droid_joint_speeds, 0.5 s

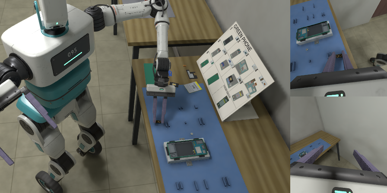R joints 7 85 57 133 -92 95 53, 387 -386 424, 87 -4 -49, -15 -97 -19, 128. L joints 99 58 -122 112 -93 28 -3, 496 158 25, 35 -50 -79, -82 -57 0, 27. Torso joints 372. Base. Camera 814 -580 1102, -32 57 -75, 82 57 9

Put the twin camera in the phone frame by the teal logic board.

[0.00, 0.00, 0.00, 0.00, 0.00, 0.00, 0.00, 0.00, 0.03, -0.26, 0.19, -0.52, 0.53, 0.18, -0.34, 0.80, 0.000, 0.000, 0.000, 0.000]
